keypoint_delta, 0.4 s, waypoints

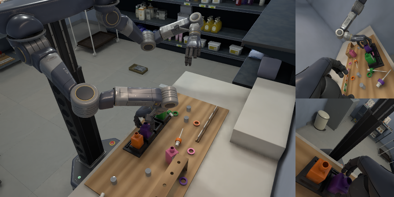R -46 715 682, 1 100 0, -83 1 56, 49, tips 15 15 124, 24 79 126, 7 78 125, -10 40 63, -22 40 57. L 188 574 1005, -8 94 -33, 22 34 91, 50, tips 14 -14 124, 24 -79 126, 6 -79 125, -10 -40 66, -21 -39 59. Base. Camera 803, -3 63 78, 100 5 0

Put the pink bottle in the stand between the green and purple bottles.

R487449468486503492499498521t500500500i500500500m500500500r500500503l500500501 L500500500501501504499498496t500499500i500500500r500500500l500500500 B500500500
